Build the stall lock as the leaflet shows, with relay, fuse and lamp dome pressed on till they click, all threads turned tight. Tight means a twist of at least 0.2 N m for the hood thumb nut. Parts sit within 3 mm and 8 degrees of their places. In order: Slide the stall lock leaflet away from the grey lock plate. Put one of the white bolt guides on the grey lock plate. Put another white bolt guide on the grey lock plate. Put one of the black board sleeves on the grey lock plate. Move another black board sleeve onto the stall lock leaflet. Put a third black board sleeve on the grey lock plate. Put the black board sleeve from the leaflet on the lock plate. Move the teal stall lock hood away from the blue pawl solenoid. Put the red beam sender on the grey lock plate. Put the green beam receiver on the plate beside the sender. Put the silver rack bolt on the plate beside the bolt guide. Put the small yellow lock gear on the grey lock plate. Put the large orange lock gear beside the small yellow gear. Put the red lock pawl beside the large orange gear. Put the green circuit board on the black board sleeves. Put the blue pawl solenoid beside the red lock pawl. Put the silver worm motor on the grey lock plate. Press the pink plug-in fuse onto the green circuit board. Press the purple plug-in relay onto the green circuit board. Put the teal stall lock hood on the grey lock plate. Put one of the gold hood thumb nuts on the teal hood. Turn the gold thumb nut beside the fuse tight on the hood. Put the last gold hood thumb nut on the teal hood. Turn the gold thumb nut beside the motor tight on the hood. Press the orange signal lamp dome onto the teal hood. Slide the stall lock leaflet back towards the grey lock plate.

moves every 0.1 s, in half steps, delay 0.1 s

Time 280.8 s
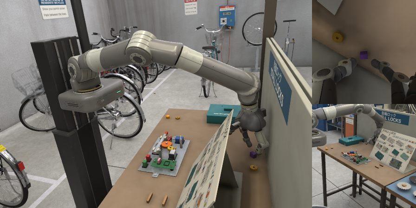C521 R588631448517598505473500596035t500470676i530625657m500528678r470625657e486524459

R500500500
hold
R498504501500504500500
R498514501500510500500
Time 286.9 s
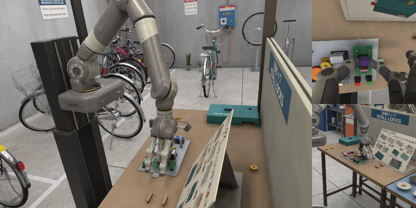C521 R498631443494600492458491410019t500478676i530606671m500519678r470605671e476479495

R500504500
R499506503
hold
R498502504
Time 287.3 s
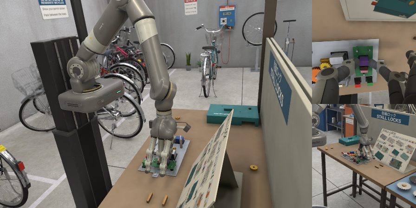C521 R498632443496600492458491410019t500478676i530606671m500519678r470605671e476479495

hold
R499502503504500502500
R502502499509500506500
R502504496513502508500
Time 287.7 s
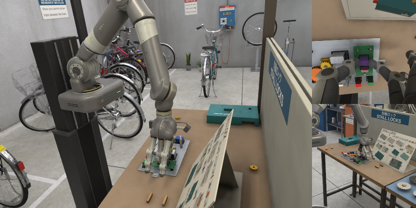C521 R498632444494600494458492409019t500478676i530606671m500520678r470605671e476479494

R504504495513502508500
R503502493513500508500
R501500494512500507500
R502500496508500505500
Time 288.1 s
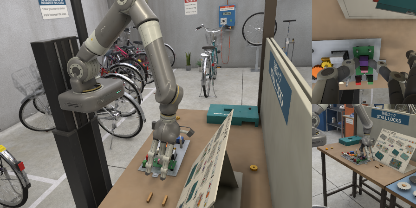C521 R498633443488599503458497409019t500478676i530606671m500520678r470605671e479483491

hold
hold
hold
Rt500507498i500501500m500490497r500501499
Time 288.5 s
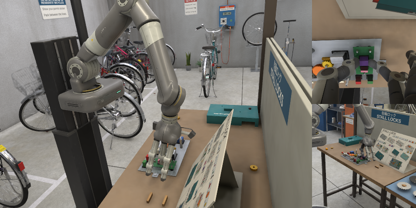C521 R498632442486599505458499409019t500478676i530606671m500520678r470605671e480484490

Rt500517493i500502499m500474489r500502499
Rt500529486i500499500m500458476r500501500
Rt500534481i500495502m500451468r500495503
Ri500493504
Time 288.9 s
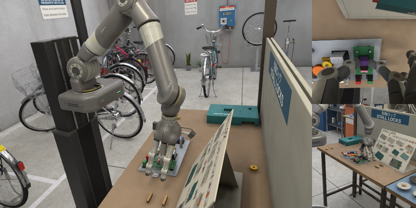C521 R498632442486599505458499409015t500480675i530606671m500518678r470607670e480484490

Rt500533482i500493504m500450468
Rt500532483i500494503r500495503
Ri500495503r500495503
R500500500498500501500
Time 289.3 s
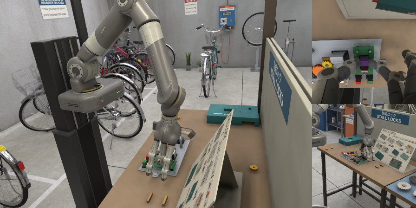C521 R498633442486599505458499409015t500481674i530598675m500519678r470600674e480484490

R501502502494498502500
R501506502492496503500
R501510502
R500512500
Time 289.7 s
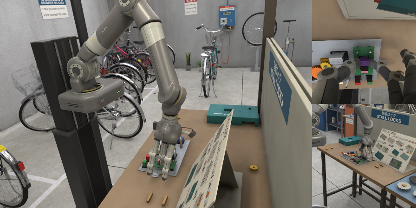C521 R499633442485599501460495409015t500481674i530596676m500519678r470597676e481485492

R498516501
R498520501
R500524500
R500528500
